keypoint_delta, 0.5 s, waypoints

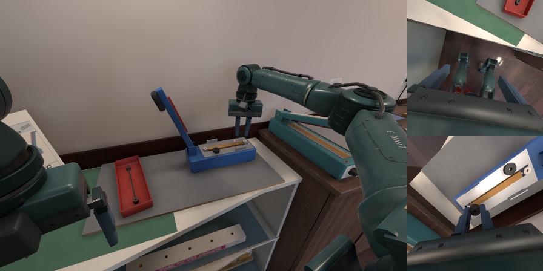R 143 322 574, 0 100 0, -100 0 8, 22. L -183 247 113, 0 100 0, 87 0 49, 110. Base. Camera 449, 0 51 86, 100 0 0

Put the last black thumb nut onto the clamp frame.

R484501520494500509504500494 L500500500 B500500500
